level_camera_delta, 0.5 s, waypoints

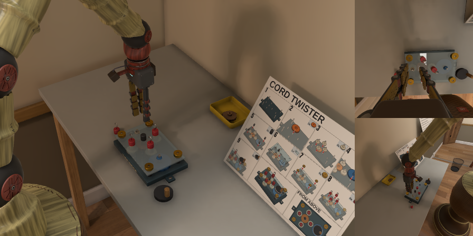R -116 912 1135, 1 100 1, 54 0 -84, 32. Base. Camera 1034, -1 64 77, 100 1 0

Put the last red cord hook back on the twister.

R406528542500500500500 B500500500
